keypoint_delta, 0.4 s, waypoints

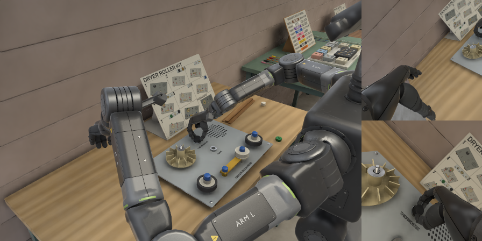R 68 723 1040, -1 100 0, -87 -1 49, 21, tips 15 28 124, 24 65 125, 6 64 125, -10 42 56, -22 42 50. L -167 470 605, 1 100 0, 58 0 -82, 96, tips 15 12 123, 21 -106 124, 4 -106 125, -13 -107 122, -28 -104 102. Base. Camera 774, 0 52 85, 100 1 0

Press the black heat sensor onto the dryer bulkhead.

R500508500487500507514501492t503524492i498487496m499490496r500501500l501499500 L500500500 B500500500
